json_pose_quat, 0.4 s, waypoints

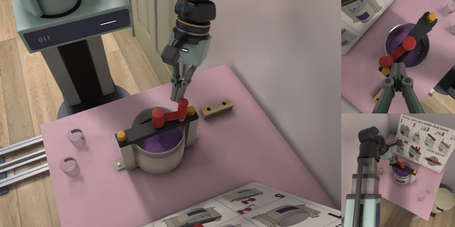R 585 179 1024, 27 -28 -92, -74 -68 -1, 0. Camera 892 12 1479, -49 24 -84, 41 91 3
{"arm": {"position": [0.585, 0.179, 1.024], "rotation": [0.076, 0.897, -0.395, 0.184], "gripper": 0.000}}

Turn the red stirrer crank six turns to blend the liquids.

{"arm": {"position": [0.622, 0.180, 1.024], "rotation": [0.074, 0.897, -0.395, 0.184]}}
